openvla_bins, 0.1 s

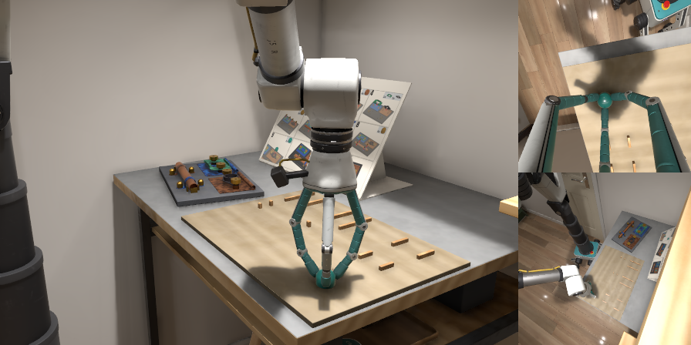R 105 159 770, 1 96 29, 15 -29 95, 24, tips 0 -18 198, 16 11 198, -15 10 198. Base. Camera 406, -1 -96 -29

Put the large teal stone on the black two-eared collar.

128 128 128 128 128 128 14 128 126 129 130 129 129 125 129 129 128 128 128
